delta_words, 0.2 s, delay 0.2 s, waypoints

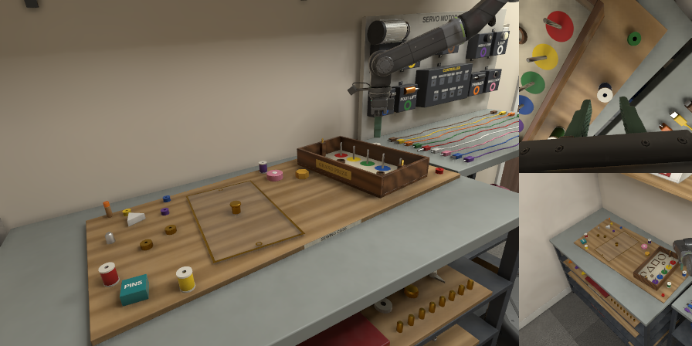R 380 293 1001, 0 100 0, 33 0 94, 40. Base. Camera 381, -3 38 93, 100 9 0

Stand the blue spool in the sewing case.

R down 45 tipaway 0
